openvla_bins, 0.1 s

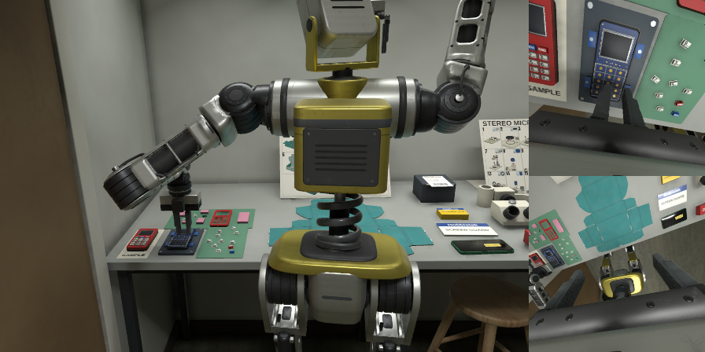R 258 -341 1131, 3 95 31, 98 3 -17, 110. L -240 163 1259, 3 95 31, 100 -2 -5, 19. Base. Camera 589, -3 -95 -31

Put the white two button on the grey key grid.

128 128 128 128 128 128 255 144 126 127 128 128 128 45 128 128 128
